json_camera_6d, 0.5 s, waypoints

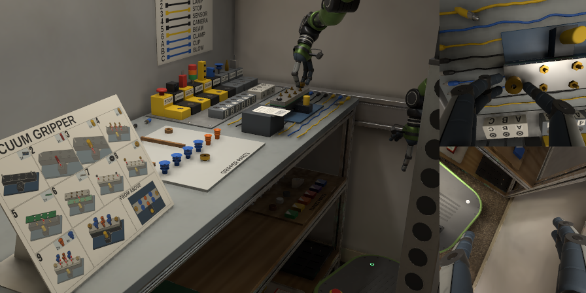R 698 23 1999, -15 64 75, -4 -76 65, 126, tips 0 -75 146, 12 74 147, -12 74 147. L 330 -261 2073, 1 94 35, -66 27 -70, 33, tips 0 26 146, 12 -25 147, -12 -24 147. Base. Camera 1440, 1 -94 -35
{"right": {"position": [0.698, 0.023, 1.999], "rotation": [-0.988, -0.070, -0.137, -0.035, -0.763, 0.645], "gripper": 0.126, "thumb": [0.000, -0.075, 0.146], "index": [0.012, 0.074, 0.147], "middle": [-0.012, 0.074, 0.147]}, "left": {"position": [0.330, -0.261, 2.073], "rotation": [0.748, 0.227, -0.624, -0.664, 0.265, -0.699], "gripper": 0.033, "thumb": [0.000, 0.026, 0.146], "index": [0.012, -0.025, 0.147], "middle": [-0.012, -0.024, 0.147]}, "base": [0.000, 0.000, 0.000]}

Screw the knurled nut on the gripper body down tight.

{"right": {"position": [0.698, 0.024, 1.999], "rotation": [-0.988, -0.070, -0.137, -0.036, -0.763, 0.645], "gripper": 0.126, "thumb": [0.000, -0.075, 0.146], "index": [0.012, 0.074, 0.147], "middle": [-0.012, 0.074, 0.147]}, "left": {"position": [0.330, -0.260, 2.069], "rotation": [0.737, 0.243, -0.630, -0.675, 0.256, -0.692], "gripper": 0.021, "thumb": [0.000, 0.019, 0.146], "index": [0.012, -0.020, 0.147], "middle": [-0.012, -0.019, 0.147]}, "base": [0.000, 0.000, 0.000]}
